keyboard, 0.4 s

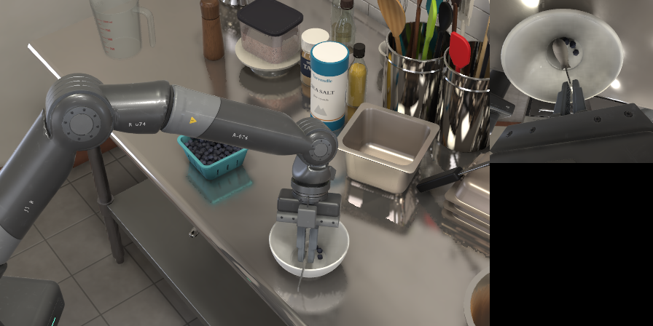R 63 1152 951, -6 93 -36, 98 0 -18, 7. Camera 1214, -3 69 72, 100 4 0

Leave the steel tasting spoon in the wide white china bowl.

> z15
